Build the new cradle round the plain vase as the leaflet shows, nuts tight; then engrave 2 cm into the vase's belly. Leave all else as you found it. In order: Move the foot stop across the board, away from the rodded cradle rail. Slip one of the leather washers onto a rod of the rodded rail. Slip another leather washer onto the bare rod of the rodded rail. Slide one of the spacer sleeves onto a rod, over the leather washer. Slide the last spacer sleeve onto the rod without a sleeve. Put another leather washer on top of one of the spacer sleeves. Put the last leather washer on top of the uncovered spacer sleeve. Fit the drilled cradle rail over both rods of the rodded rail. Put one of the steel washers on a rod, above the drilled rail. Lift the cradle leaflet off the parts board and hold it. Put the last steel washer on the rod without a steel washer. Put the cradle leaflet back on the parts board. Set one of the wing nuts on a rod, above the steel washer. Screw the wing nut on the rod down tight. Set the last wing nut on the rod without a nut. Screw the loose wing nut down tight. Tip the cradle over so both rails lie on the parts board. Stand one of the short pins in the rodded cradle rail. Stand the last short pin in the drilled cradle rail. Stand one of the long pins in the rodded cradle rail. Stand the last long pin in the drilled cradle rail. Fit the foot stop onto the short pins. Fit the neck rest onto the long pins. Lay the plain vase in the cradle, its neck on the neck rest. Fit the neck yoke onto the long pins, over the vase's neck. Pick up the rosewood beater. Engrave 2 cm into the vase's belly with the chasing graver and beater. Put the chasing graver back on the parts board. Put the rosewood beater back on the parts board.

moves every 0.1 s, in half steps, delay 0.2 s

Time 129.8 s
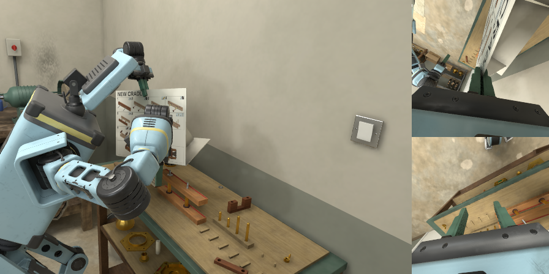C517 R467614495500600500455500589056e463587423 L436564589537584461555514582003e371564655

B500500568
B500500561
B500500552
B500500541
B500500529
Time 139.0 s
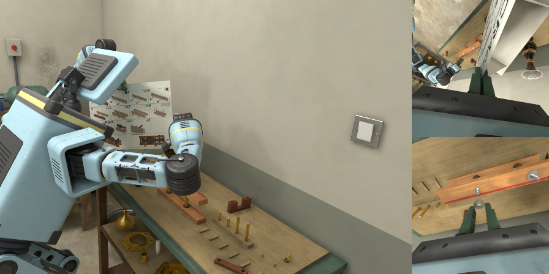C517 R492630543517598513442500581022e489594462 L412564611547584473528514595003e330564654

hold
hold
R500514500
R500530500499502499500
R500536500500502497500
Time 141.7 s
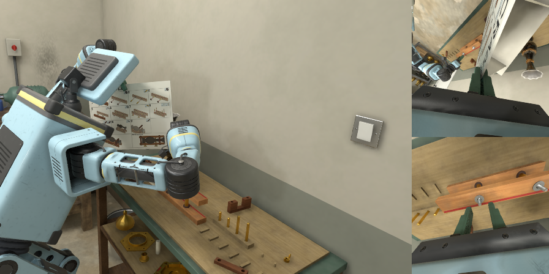C517 R489634541516598511440501580035e489596460 L412563611547584473529514595003e330564654

R437434464489488514500
R440438464489488514500
R453452471492490511500
R467468482494494509500
R484484490494498506500
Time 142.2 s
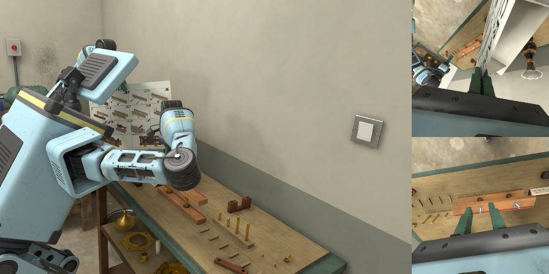C517 R473617532503600503432500573035e488589460 L412563611547584473529514595003e330564654

hold
R500500500
hold
B500500499
B500500493
B500500482
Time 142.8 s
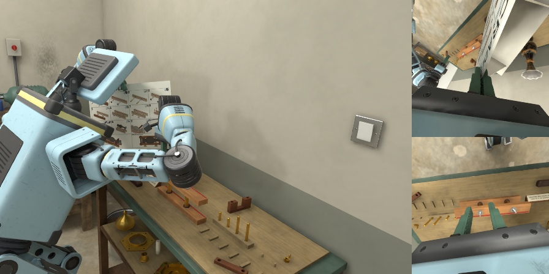C517 R470614530500600500430500572035e488588461 L412563611547584473528514595003e330564654

B500500468
B500500456
B500500445
B500500436
B500500430
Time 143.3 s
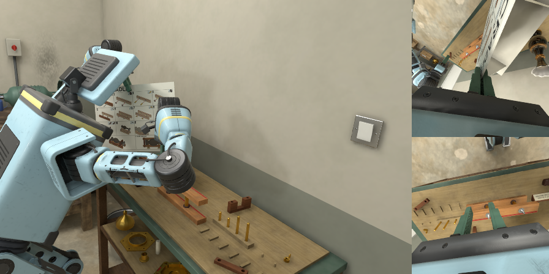C517 R470614520500600500437500578035e482588449 L419563605545584469537514592003e342564655

B499499426
B499499424
B500500425
B500500428
B500500434
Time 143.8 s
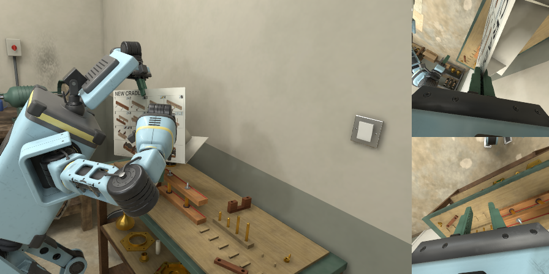C517 R466614489500600500460500591035e459588417 L439563584535584459560514579003e378564653

B500500442
R498500499 B500500452
B500500463
B500500475
B500500488
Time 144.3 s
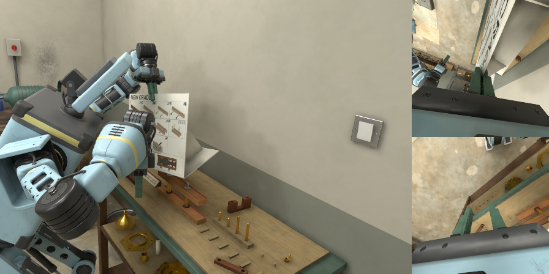C517 R455614463500600500482500598035e432588395 L452563562524584452576514563003e408564644

hold
hold
hold
hold
L518498515
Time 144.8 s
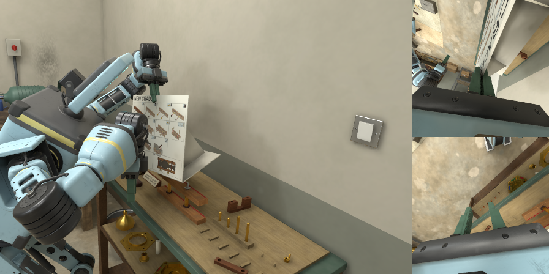C517 R452614459500600500487500599035e426588392 L453563558522584451579514559003e414564641

L540498530
L557500542
L564500549
L568498552
L568498550498502498500e511502491
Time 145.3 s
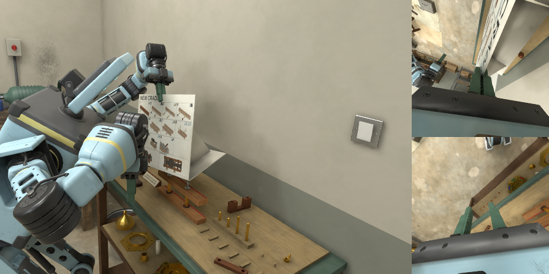C517 R452614459500600500487500599035e426588392 L461563563522584450579514559003e415565641

L570500550
L568500552500500498500
L558512546502498500500
L547526537504500503500
L529544522506500503500
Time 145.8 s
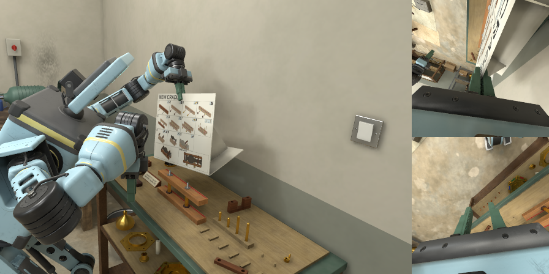C517 R452614459500600500487500599035e426588392 L479563577521584450580514558003e419567638

L509556507507500505500
L498564502507500505500e498520516
L498564502507500507500
L497560504507500507500
L498558502507500505500
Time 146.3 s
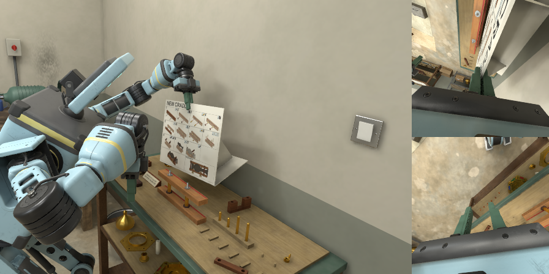C517 R452614459500600500487500599035e426588392 L486576583518588455580513559003e421572639

L498554500505500505500
L498550502503500505500
L498544502504500503500
L500542500e495510509
L500538500502500500500e497510508
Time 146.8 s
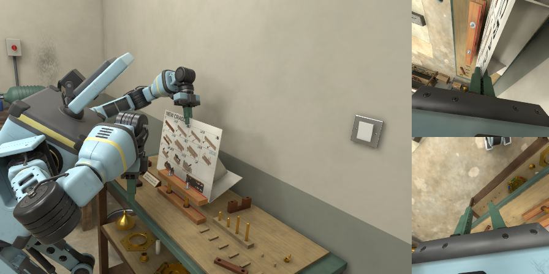C517 R452614459500600500487500599035e426588392 L486592583513591461579514560003e421579642

L498530502502500502500
L498516500
L500506500
hold
hold
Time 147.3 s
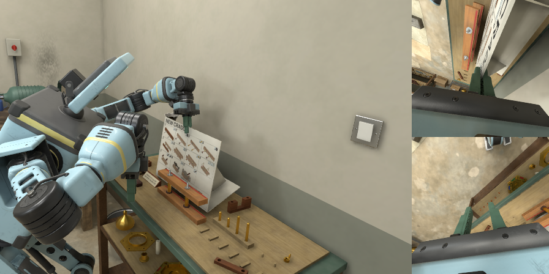C517 R452614459500600500487500599035e426588392 L485601583512592462579514560003e420582644

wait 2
L500504502500500498500
L499510504
L499512504
L499512504
hold
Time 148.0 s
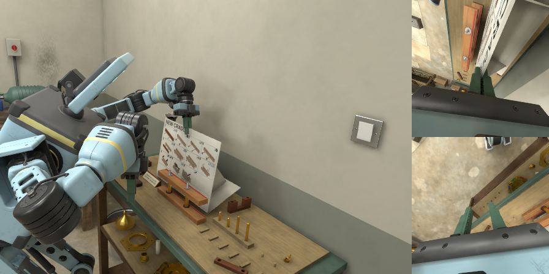C517 R452614459500600500487500599035e426588392 L485602584513592463579513560003e420583644

hold
hold
L500500500
hold
hold
L500502500500500500527
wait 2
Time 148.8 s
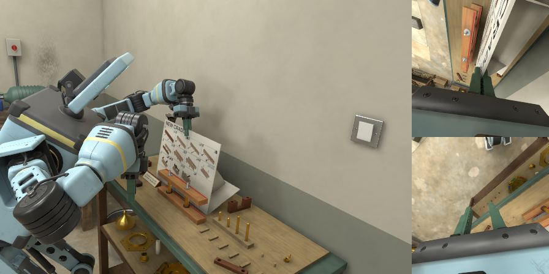C517 R452614459500600500487500599035e426588392 L485604584513592463579514560003e420584645

hold
hold
hold
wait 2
L515506510
L528510520
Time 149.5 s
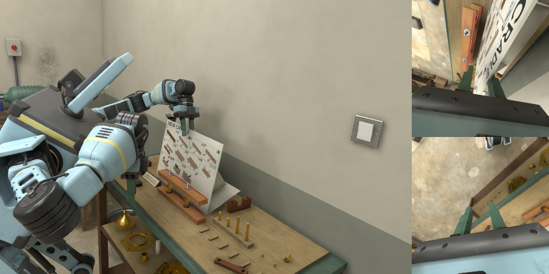C517 R452614459500600500487500599035e426588392 L485604584513592463579514560030e420584645

L533514523
L533514523
L533514525
L533514525
L531516524
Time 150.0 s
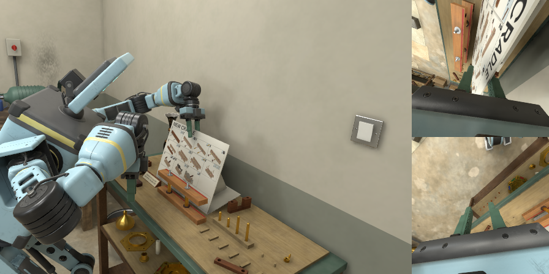C517 R452614459500600500487500599035e426588392 L493607589512592462579514560030e422585643

L527516522
L524514519e505498493
L522512517
L518510515
L516510512
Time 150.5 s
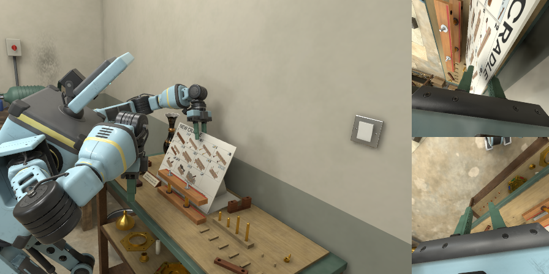C517 R452614459500600500487500599035e426587392 L501611595512592462579514560030e425586640

L515508510
L513506510
L511506510
L511504508
L507504505
